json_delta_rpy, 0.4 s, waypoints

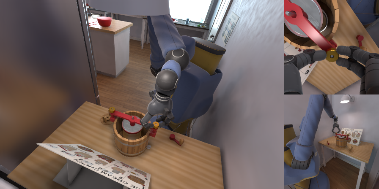R 514 302 217, 1 0 -100, -99 14 -1, 21, tips 0 -23 158, 15 20 159, -15 21 159. Base. Camera 810 577 738, -44 -62 -65, -85 52 8

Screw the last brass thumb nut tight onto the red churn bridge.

{"arm": {"position": {"x": -0.4, "y": 0.6, "z": -0.8}, "rotation": {"roll": 0.6, "pitch": -0.2, "yaw": -49.9}, "grip": 0.04, "thumb": {"thumb_x": 0.0, "thumb_y": 17.3, "thumb_z": -9.7}, "index": {"index_x": 0.0, "index_y": -12.0, "index_z": -5.9}, "middle": {"middle_x": 0.0, "middle_y": -14.1, "middle_z": -6.9}}, "base": {"forward": -0.1, "left": 0.0, "turn_left": 0.0}}
